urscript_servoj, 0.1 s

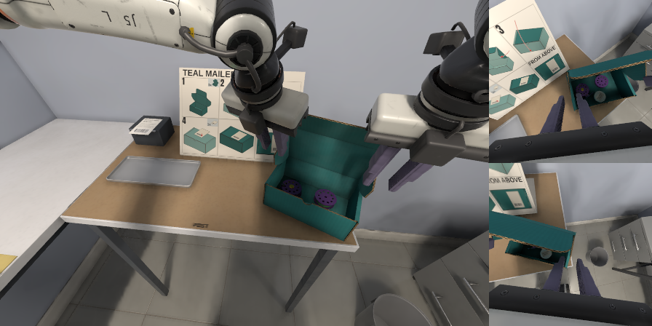R joints 143 39 -121 119 -70 79 82, 425 -194 190, 29 -13 -95, -25 -97 5, 30. L joints 127 21 -108 105 -82 63 56, 498 5 189, 45 -19 -88, -44 -90 -3, 30. Torso joints 312. Head 10 41. Camera 153 14 437, 74 13 -66, 17 -99 0
servoj([2.5011, 0.6781, -2.1133, 2.0705, -1.2303, 1.3770, 1.4299]) # right
rq_move(195) # right
servoj([2.2203, 0.3715, -1.8834, 1.8292, -1.4365, 1.1054, 0.9830]) # left
rq_move(195) # left
set_torso([0.312])
set_head([0.1694, 0.7220])

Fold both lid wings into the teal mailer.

servoj([2.4976, 0.6777, -2.1147, 2.0688, -1.2335, 1.3747, 1.4292]) # right
rq_move(205) # right
servoj([2.2175, 0.3772, -1.8843, 1.8357, -1.4430, 1.0968, 0.9888]) # left
rq_move(205) # left
